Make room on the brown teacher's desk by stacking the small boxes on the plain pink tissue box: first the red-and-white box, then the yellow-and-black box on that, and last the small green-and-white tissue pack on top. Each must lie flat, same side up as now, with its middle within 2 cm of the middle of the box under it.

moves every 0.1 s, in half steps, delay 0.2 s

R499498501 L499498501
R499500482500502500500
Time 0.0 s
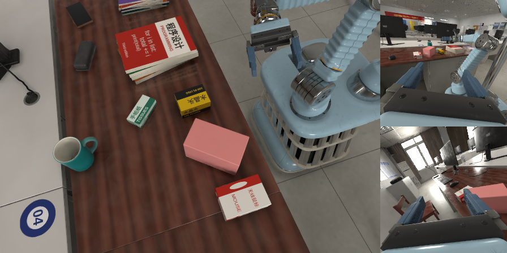C564 R547617344502507400403524500094e625610405 L685617329402508515516512598094e736612399

R500504453500506500500
R499508424500512503500
R498510405501516504500
R497512395501518504500e522498465
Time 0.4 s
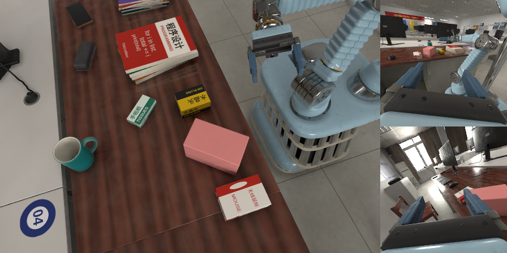C564 R547618335498507400403523504094e627610403 L685617329402508515516512598094e736612399

R496512394501522504500e522498462
R496512391501526504500e527500461
R496512391501530504500e528502460
R493512399503534506500e531506454
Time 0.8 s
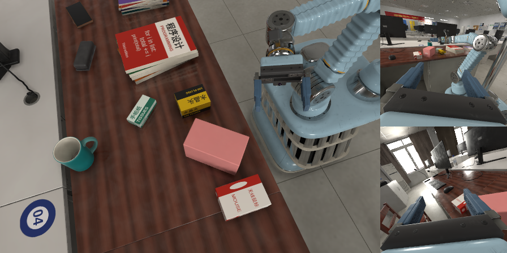C564 R546621312483508402404520518094e631609396 L685617329401508515516512598094e736612399

R492512413504538504500e537508449 L500496503
R492512430506538506500e542512446
R492510447506538506500e547518445
R491510462507540504500e548522446
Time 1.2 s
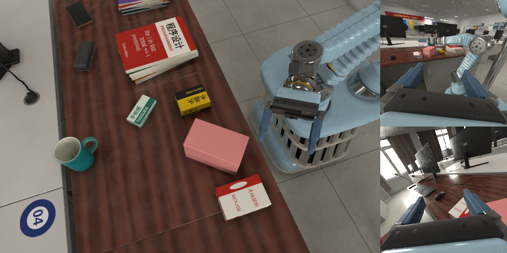C564 R545624293459510409411515542094e638610386 L685617329401508515516512598094e736612400

R491510476508540503500e544522453
R490512487511538500500e525512477
R489514494511538497500e485492517
R489512500513536496500e423464562
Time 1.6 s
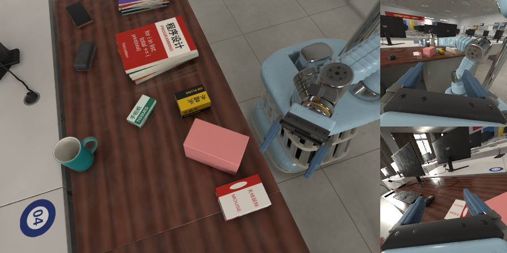C564 R543627287435515425426510566094e646614377 L685617329401508515516512598094e736612400

R489516500514534492500e395458561
R489522497516532488500e403468523
R487534495517530483500e425480485
R487542493519528479500
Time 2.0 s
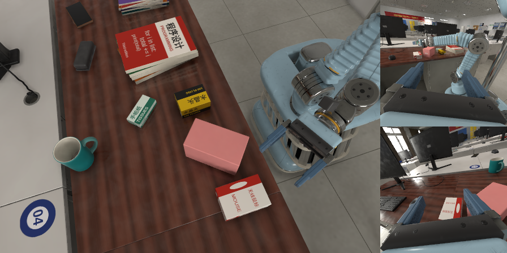C564 R541632286419527447447505584094e629607386 L685617329402508515516512598094e736612400

R485550490518524475500
R483558485518520472500
R483566483516518471500
R485564481513516473500
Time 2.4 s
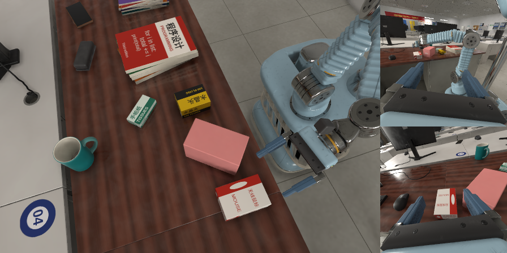C564 R538644283419548466462501593094e614605378 L685617329401508515516512598094e736612400

R486556483509512478500e440502457
R492536488506506486500
R496514496
hold
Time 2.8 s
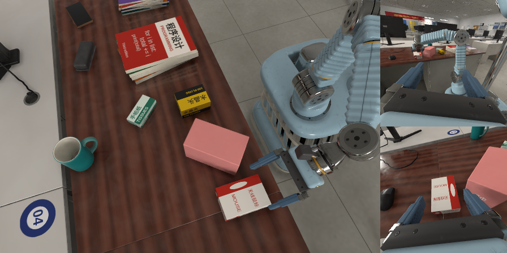C564 R535654279424560476469500595094e602605370 L685617329401508515516512598094e736612400

hold
R501496501499500499500
hold
R499500501
R492512500
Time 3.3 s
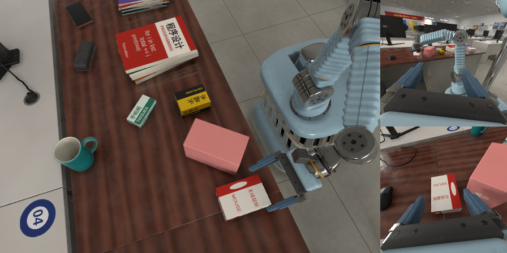C564 R535654279425561475469500595094e601605370 L685617329402508515516512598094e736612400

R484528498500502500500
R476542495
R473548492
R475542494
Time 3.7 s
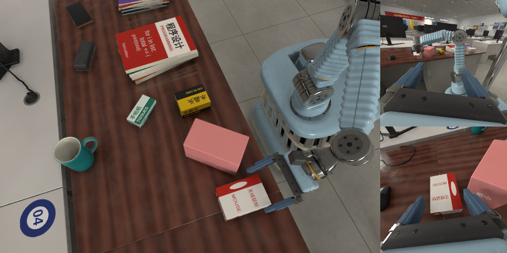C564 R533659279424561476470500595094e598605367 L685617329402508515516512598094e736612400

R480532497e478506485
R487520498
R492512500
R497506500
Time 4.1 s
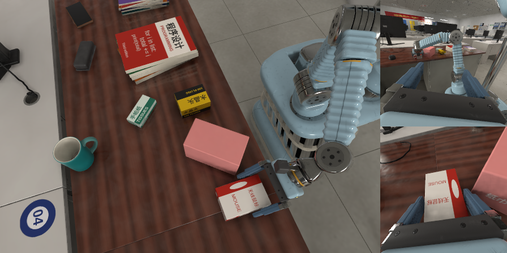C564 R528667277424561476470500595094e593606364 L685617329402508515516512598094e736612400

hold
hold
R499496501500500500490
R499498501
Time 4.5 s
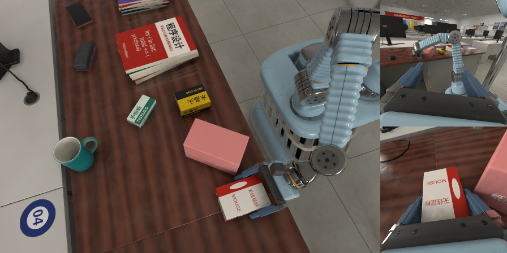C564 R528669277424561476470500595094e592607364 L685617329402508515516512598094e736612400

hold
hold
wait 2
R503480503500500500505
R506458503
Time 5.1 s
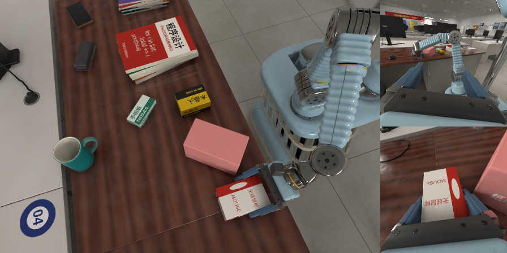C564 R527669277424561476470500595088e591607364 L685617329402508515516512598094e736612400

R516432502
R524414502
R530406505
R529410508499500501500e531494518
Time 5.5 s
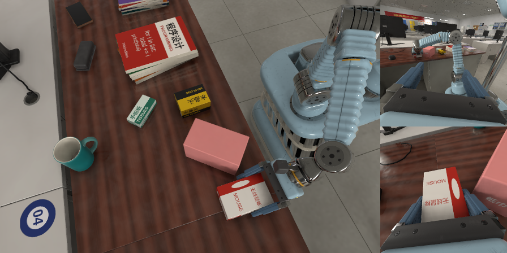C564 R530660277425561476470500595088e595606367 L685617329402508515516512598094e736612400

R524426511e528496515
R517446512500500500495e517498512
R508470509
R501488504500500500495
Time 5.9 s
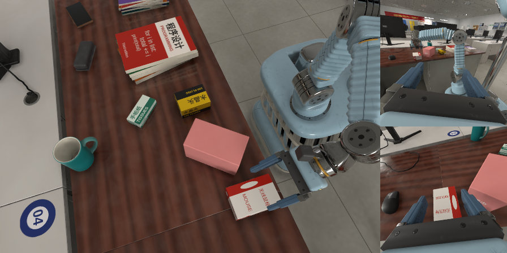C564 R535643278424561476470501595083e600605370 L685617329402508515516512598094e736612399

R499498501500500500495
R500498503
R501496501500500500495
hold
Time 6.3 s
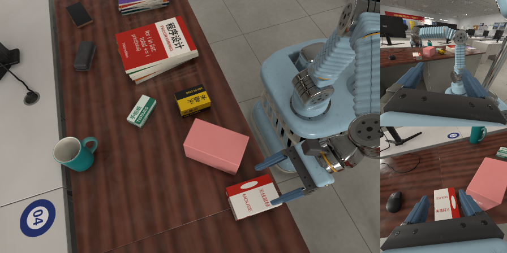C564 R536641279425561476470500595073e601605371 L685617329402508515516512598094e736612400

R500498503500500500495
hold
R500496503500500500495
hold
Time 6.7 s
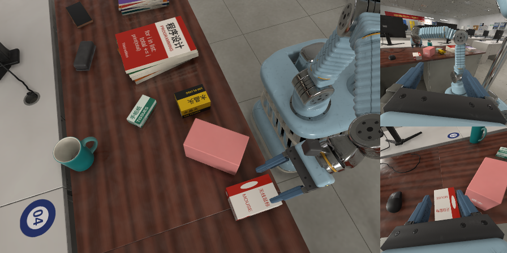C564 R536641279425561476470500595063e601605371 L685617329402508515516512598094e736612400

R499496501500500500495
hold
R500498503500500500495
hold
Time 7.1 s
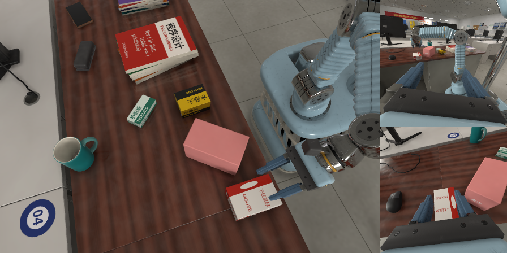C564 R536641279425561476470500595053e600605370 L685617329402508515516512598094e736612400

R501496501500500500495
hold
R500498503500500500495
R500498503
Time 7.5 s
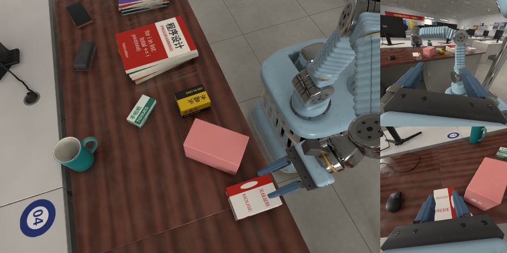C564 R536641279425561476470500595043e600605370 L685617329402508515516512598094e736612400

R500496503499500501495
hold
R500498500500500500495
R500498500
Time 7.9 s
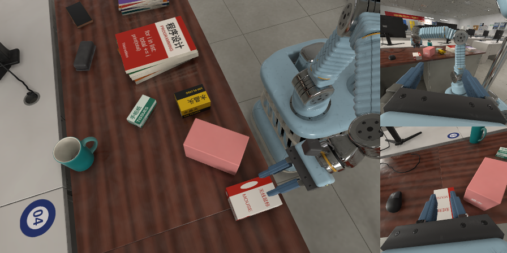C564 R536641279424561476470500595033e601605371 L685617329402508515516512598094e736612400

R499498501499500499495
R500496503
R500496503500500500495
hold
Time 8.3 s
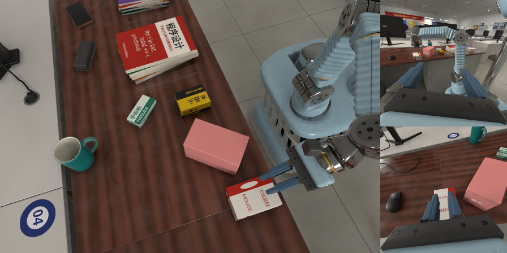C564 R536641279425561475470501595023e600605371 L685617329402508515516512598094e736612400

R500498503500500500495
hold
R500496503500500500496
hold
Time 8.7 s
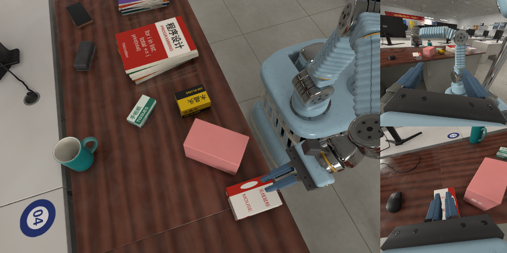C564 R536641279425561476470501595013e601605371 L685617329402508515516512598094e736612400

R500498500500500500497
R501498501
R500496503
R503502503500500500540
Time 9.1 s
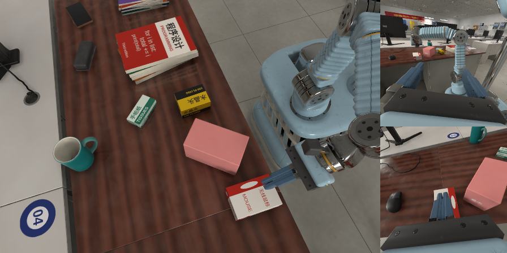C564 R536641279425561476470500595001e600605370 L685617329402508515516512598094e736612400

R504516502500500500540
R507534502500500500540
R511548500500500500540
R513550502500500500540e510500493
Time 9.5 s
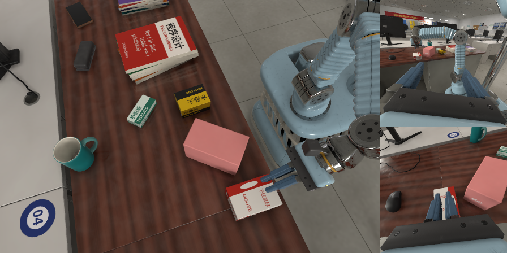C564 R536644279425561476470500595027e601605370 L685617329402508515516512598094e736612400

R510540502500500500540e509500492
R508524503501500499531e503500494
R503510503
hold
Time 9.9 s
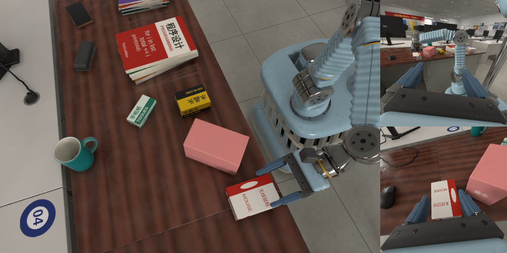C564 R539654279424561476470500595092e602605369 L685617329402508515516512598094e736612400

hold
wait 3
R500494503
hold
R500494503
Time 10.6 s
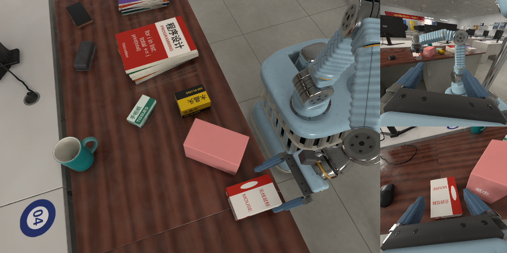C564 R539654279425562476470500595094e602605369 L685617329402508515516512598094e736612400

hold
hold
R493512498497502500500
R486528497
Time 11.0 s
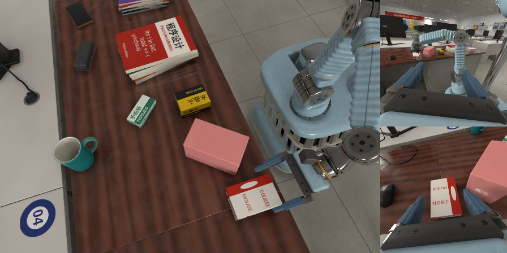C564 R539654279425562476470500595094e602605370 L685617329402508515516512598094e736612400

R478542494500502500500
R473550492500502500500
R473546492e475506477
R479534495
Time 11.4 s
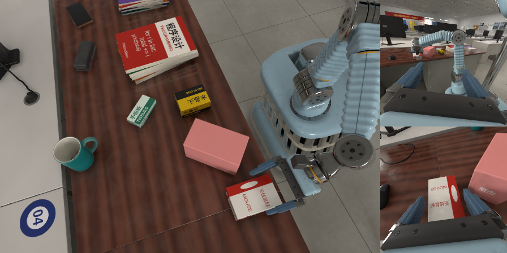C564 R535662277424561477471500596094e598606366 L685617329402508515516512598094e736612400

R486522497
R490514498
R496506501
R499502501
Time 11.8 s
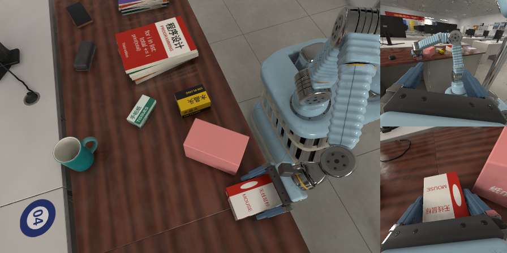C564 R531669276424561477471500596094e594606363 L685617329402508515516512598094e736612400

R500498503
hold
hold
R500496503500500500490
R500498503
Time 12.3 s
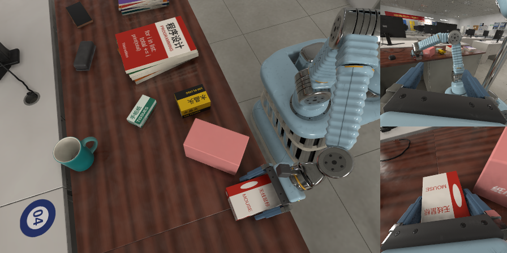C564 R531669276424561477471500596094e594606363 L685617329402508515516512598094e736612400

hold
hold
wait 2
R501480501500500500505
R501460501500502500500
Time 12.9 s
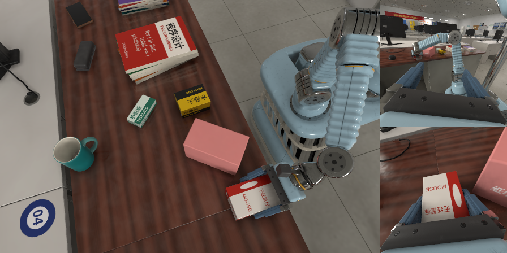C564 R531669276424561477471500596088e594606363 L685617329402508515516512598094e736612400

R506434503500506500500
R507418504499510501500
R510406505499512501500e511500500
R508408509499514501500
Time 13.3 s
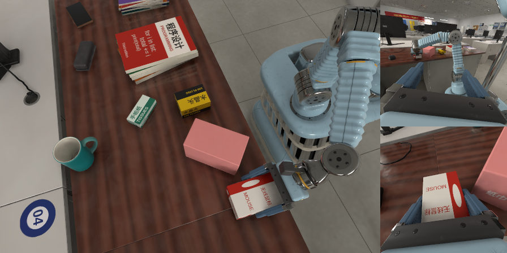C564 R532658276424561480475501597088e595606365 L685617329402508515516512598094e736612400

R507420510501514501500
R504442507501512501500
R501468504
hold
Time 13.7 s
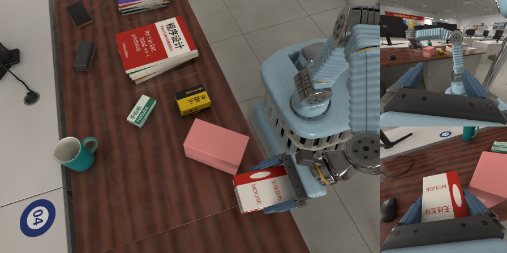C564 R533642277422561487484500599088e595606363 L685617329402508515516512598094e736612400

hold
R500496503
R498494504
R491484517499506501500
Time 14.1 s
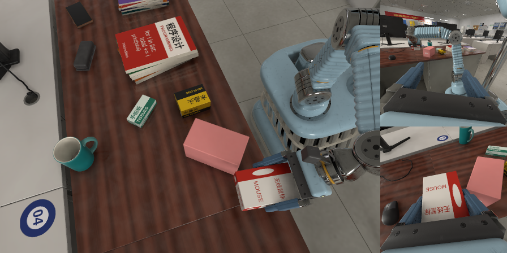C564 R533641278422561488485500599088e595606363 L685617329402508515516512598094e736612400

R478472532499514501500
R465462550500524500500
R456460564500530500500e503500494
R448470574500534500500e503500494
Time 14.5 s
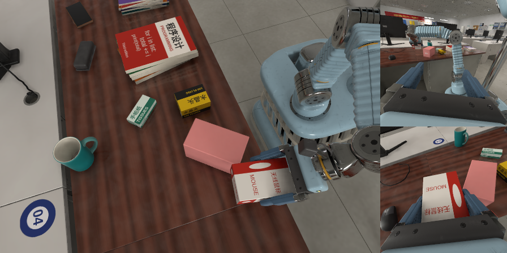C564 R529636283421561495494501600088e595606363 L685617329402508515516512598094e736612400

R447480578499536501500e500502494
R446498576500536500500e490502495
R446510576500534500500e473502504
R448522574500532500500e469502505
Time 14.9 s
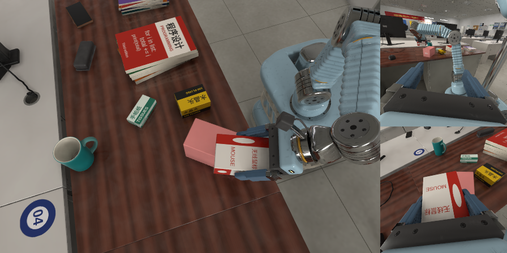C564 R518633298422561514519501598088e595607363 L685617329402508515516512598094e736612400

R456528564500528500500
R469532546500520500500
R482532528500512500500e479504506
R495524513
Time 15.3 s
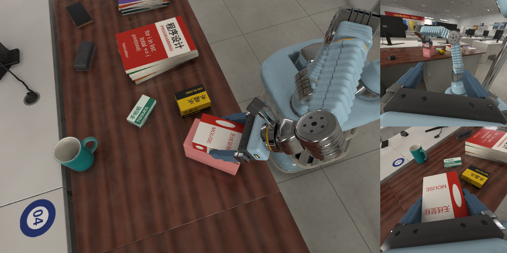C564 R508640311427561530539501592088e590607363 L685617329402508515516512598094e736612400

R498516507500502500500
R500506503
R501504501500500500510
hold
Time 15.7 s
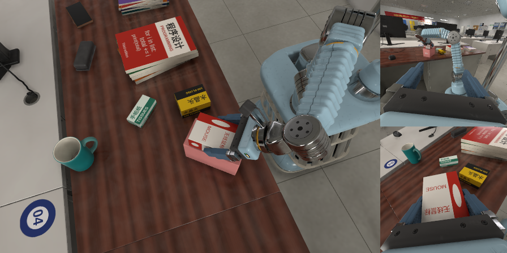C564 R507644312427561531540501592088e588607364 L685617329402508515516512598094e736612400

hold
R500498503
hold
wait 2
R511478497
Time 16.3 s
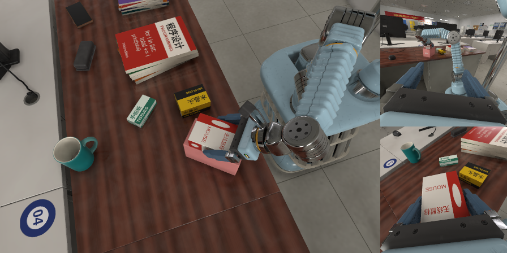C564 R507644312427561531540501592094e588607364 L685617329402508515516512598094e736612400

R520458495500498500500
R520436503500488500500
R507426519500478500500
R489430544500470500500
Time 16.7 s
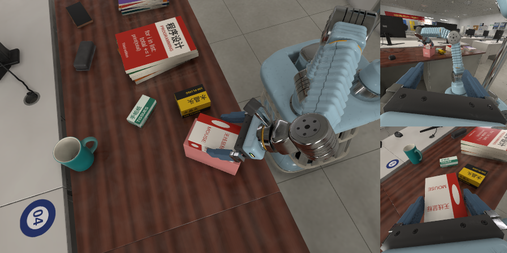C564 R510635312426561527535501594094e591607365 L685617329402508515516512598094e736612400

R476442567500464500500
R475458587500462500500
R479474597499462499500e559496577
R480502598500464497500
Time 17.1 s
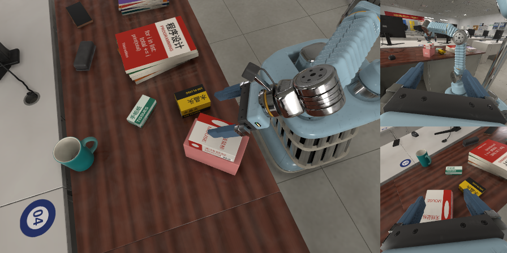C564 R506625326421561507509501600094e605604377 L685617329402508516516512598094e736612399

R480528596501466499500
R479556586501468499500e513512598
R481572576500470500500e502516595
R483584563501474499500
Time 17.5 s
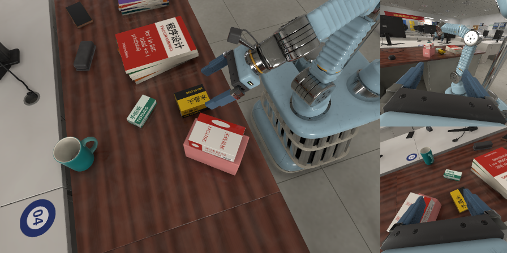C564 R502631343422562490487500599094e612605395 L685617329402508516516512598094e736612399

R486586558501478499500
R487578548501482499500
R492562538500486500500
R497534520500492500500
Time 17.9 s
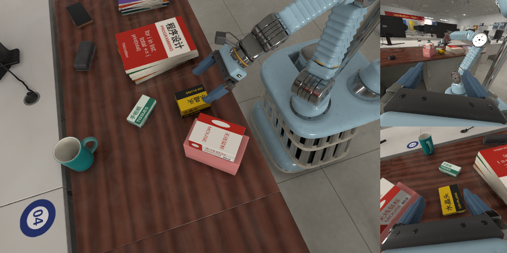C564 R499648354426563477470500595094e610609410 L685617329402508516516512598094e736612399

R500510508
hold
hold
R492510497
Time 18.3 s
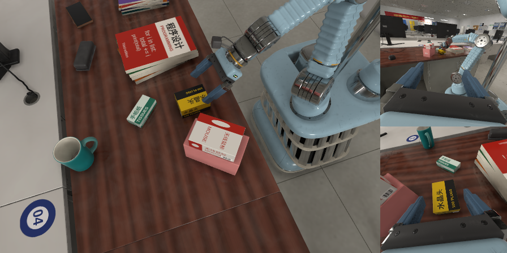C564 R498653357426563474467500594094e610610413 L685617329402508515516512598094e736612399

R482526495499500499500
R473542492
R472550491
R476546492
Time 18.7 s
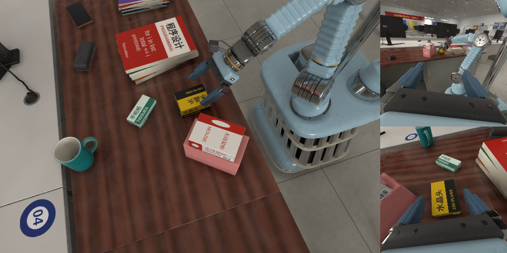C564 R495658356427563474467500594094e606609411 L685617329402508515516512598094e736612399

R480536497
R486522497
R490514498500500500500
R494506500
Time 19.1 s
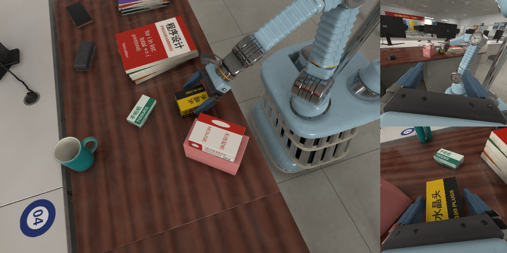C564 R491667354427563474467500594094e602607405 L685617329402508515516512598094e736612399

R499502501
hold
hold
hold
